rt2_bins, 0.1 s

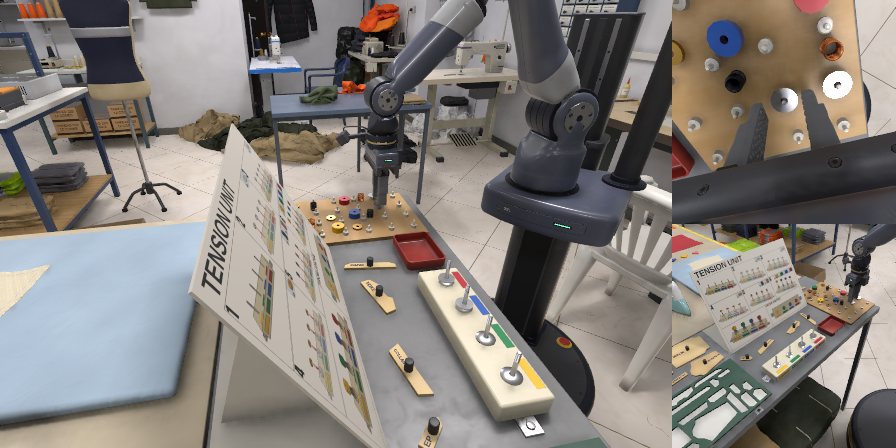R 374 -263 43, 0 1 -100, -64 -77 0, 34. Base. Camera 1023 185 419, -64 -58 -50, -66 75 -2

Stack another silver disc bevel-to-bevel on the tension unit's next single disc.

0 128 128 125 128 128 128 176 128 128 128
